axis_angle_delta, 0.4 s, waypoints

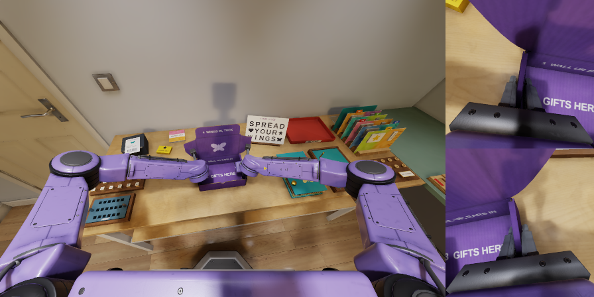R 562 -99 829, 53 7 -84, 13 -99 0, 14. L 532 124 830, 51 12 -85, 14 -99 -6, 18. Base. Head 0 50. Camera 122 1 1501, 64 0 -76, 0 -100 0

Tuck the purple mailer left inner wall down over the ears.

right position: 0.2 0.0 -0.4; rotation: 0.19 -0.97 -0.14 0.5; gripper: 0.9
left position: 0.2 -0.1 -1.2; rotation: 0.58 -0.77 -0.27 1.7; gripper: 1.5
base: 0.0 0.0 0.0
head: -0.1 0.0
